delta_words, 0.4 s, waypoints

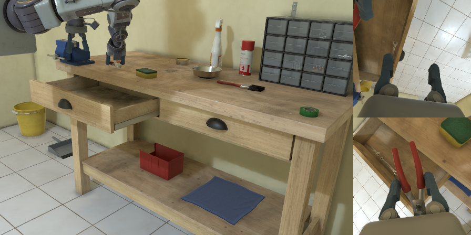R -249 261 1393, -18 76 63, 96 0 28, 48. L -387 205 1329, 1 100 0, -55 0 -84, 72. Base. Camera 1244, 1 34 94, 100 -4 0

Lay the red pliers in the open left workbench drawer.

R left 3 down 88 away 6 cw 1 close 28 L right 1 down 80 away 1 B500500500
